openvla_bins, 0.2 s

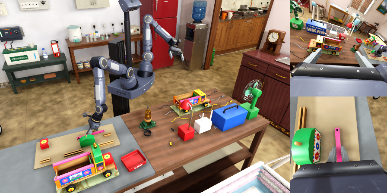R -412 271 1396, -48 84 26, -42 -48 77, 15. L 292 -349 1757, 12 82 -56, -92 -13 -38, 110. Base. Camera 995, 0 -85 -53

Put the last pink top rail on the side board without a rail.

128 123 125 128 128 128 0 128 128 128 128 128 128 255 128 128 128
